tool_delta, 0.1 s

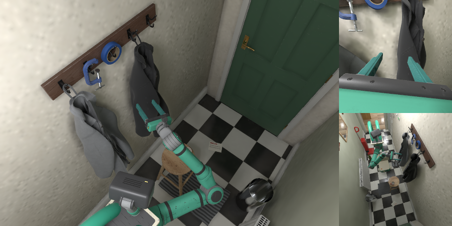R -137 1067 693, -52 12 85, 84 29 47, 84. Camera 2482, -1 86 51, 100 1 0

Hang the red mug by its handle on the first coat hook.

R451531497485493507507
